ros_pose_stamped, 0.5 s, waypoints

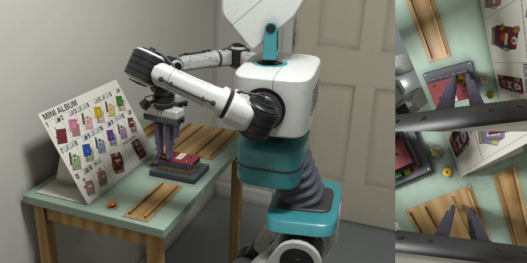R 460 -217 46, 0 0 -100, 82 -57 0, 33. L 400 10 61, 0 0 -100, 98 -21 0, 24. Base. Camera -188 1409 728, 30 -88 -36, -95 -32 0
right_pose: {position: {x: 0.4603, y: -0.2167, z: 0.0458}, orientation: {x: 0.885, y: 0.465, z: 0.001, w: 0.002}}
right_gripper: {position: 0.0333}
left_pose: {position: {x: 0.4002, y: 0.0102, z: 0.0612}, orientation: {x: 0.778, y: 0.629, z: 0.000, w: 0.002}}
left_gripper: {position: 0.0241}
base: {forward: 0.0000, left: 0.0000, turn_left: 0.000}

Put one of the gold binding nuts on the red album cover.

right_pose: {position: {x: 0.4605, y: -0.2172, z: 0.0464}, orientation: {x: 0.885, y: 0.465, z: 0.001, w: 0.002}}
right_gripper: {position: 0.0339}
left_pose: {position: {x: 0.4003, y: 0.0103, z: 0.0615}, orientation: {x: 0.984, y: 0.177, z: -0.001, w: -0.002}}
left_gripper: {position: 0.0192}
base: {forward: 0.0001, left: 0.0001, turn_left: 0.000}
